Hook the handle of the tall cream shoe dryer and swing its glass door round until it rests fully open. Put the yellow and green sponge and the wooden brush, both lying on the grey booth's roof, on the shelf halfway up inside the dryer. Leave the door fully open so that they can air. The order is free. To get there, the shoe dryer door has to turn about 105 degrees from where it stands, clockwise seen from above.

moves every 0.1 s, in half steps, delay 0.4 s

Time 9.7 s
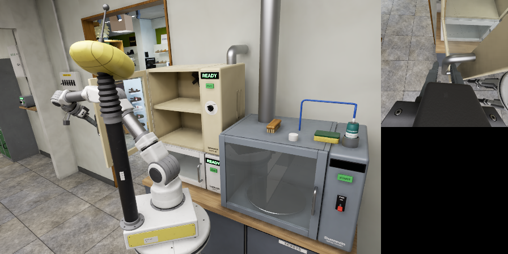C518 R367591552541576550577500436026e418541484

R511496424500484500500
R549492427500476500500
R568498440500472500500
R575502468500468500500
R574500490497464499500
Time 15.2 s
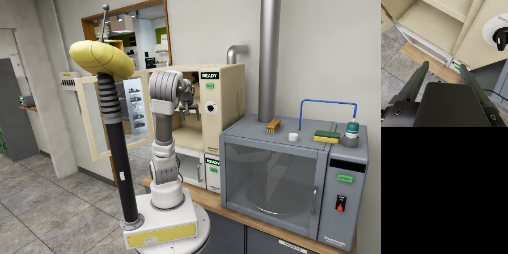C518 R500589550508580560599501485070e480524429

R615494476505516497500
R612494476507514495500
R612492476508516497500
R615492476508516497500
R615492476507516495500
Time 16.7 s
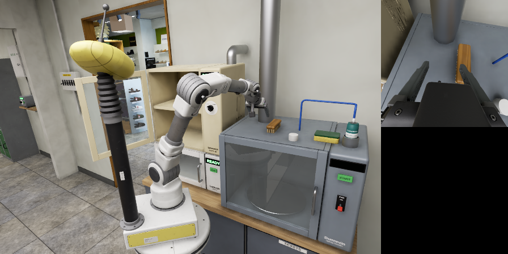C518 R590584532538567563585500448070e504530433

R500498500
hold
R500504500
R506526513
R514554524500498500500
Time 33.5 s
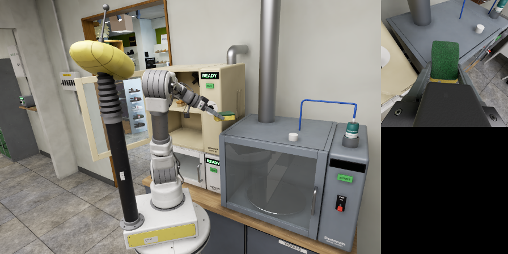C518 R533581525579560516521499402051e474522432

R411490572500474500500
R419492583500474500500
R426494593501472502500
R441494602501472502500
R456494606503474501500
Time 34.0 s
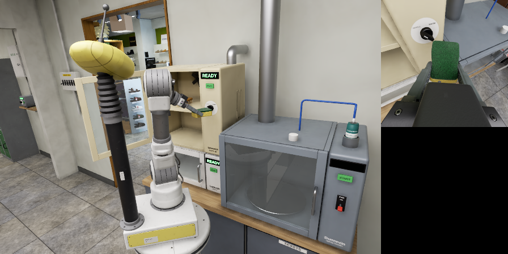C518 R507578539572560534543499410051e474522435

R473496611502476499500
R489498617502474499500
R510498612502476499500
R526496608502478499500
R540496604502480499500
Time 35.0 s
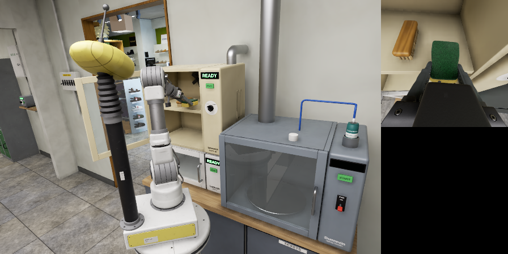C518 R494576592552560561576500435051e465521469

R508518509
hold
hold
R500500500499500498529
hold
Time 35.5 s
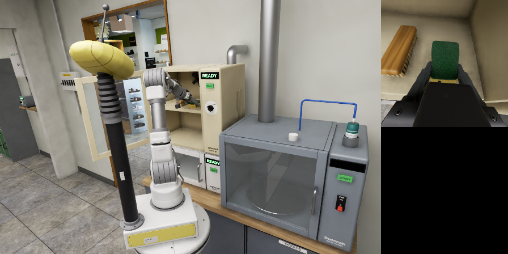C518 R504582606547559566581500442051e465524481

R500500500500500500500
hold
hold
hold
R498498497
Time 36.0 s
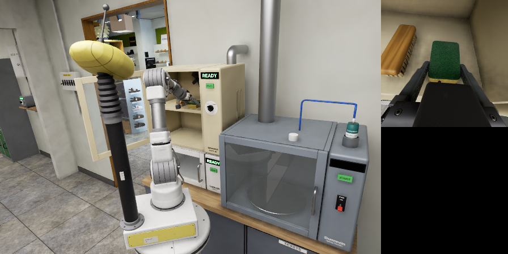C518 R504582606547559566581500442075e465524481

R486484480
R473468461
R460460442
R456460436
R452468431
R452476431
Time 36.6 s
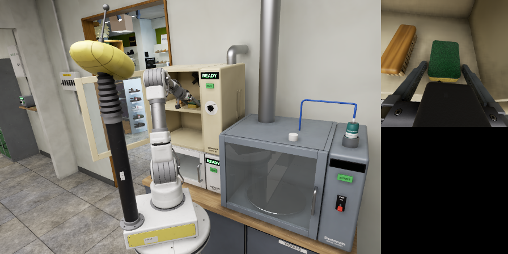C518 R503581604547559566581500442080e465524479

R455484439
R466490451
R479494470
hold
hold
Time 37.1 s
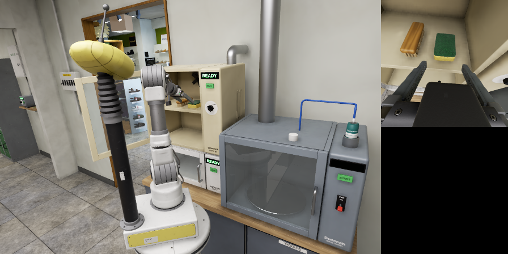C518 R491571587547559566582500442080e467520461

hold
hold
hold
hold
hold
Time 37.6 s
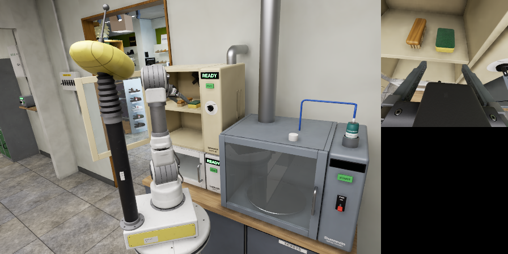C518 R486570581547559566581500442080e468520455

hold
hold
hold
hold
hold
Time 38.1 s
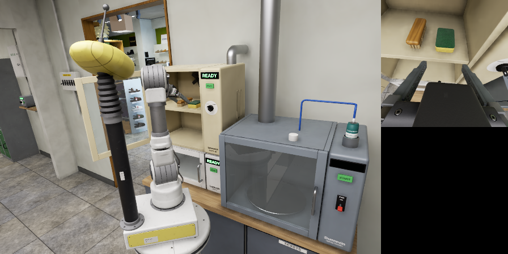C518 R486570581547559566581500442080e468520455

hold
hold
hold
hold
hold
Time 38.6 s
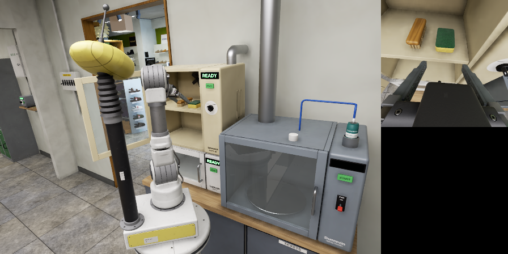C518 R486570581547559566581500442080e468520455

done
